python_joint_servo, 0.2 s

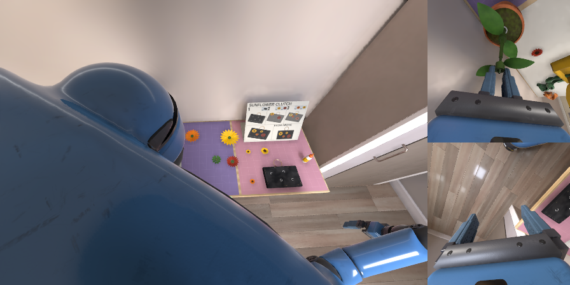R joints 26 18 94 0 -112 -26, 488 -416 236, 0 0 -100, 0 100 0, 94. L joints 77 33 64 -10 -70 19, 190 862 238, -5 49 -87, -100 -10 1, 19. Torso joints 845. Base. Head 45 60. Camera 77 47 954, 35 35 -87, 71 -71 0
right.servo_j([0.456, 0.311, 1.641, 0.000, -1.953, -0.456])
right.gripper.move(0.094)
left.servo_j([1.348, 0.583, 1.120, -0.171, -1.216, 0.337])
left.gripper.move(0.019)
torso.move(0.845)
base.move(0.000, 0.000, 0.000)
head.move(0.787, 1.046)

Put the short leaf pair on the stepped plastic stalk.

left.servo_j([1.348, 0.583, 1.067, -0.175, -1.161, 0.348])
left.gripper.move(0.000)
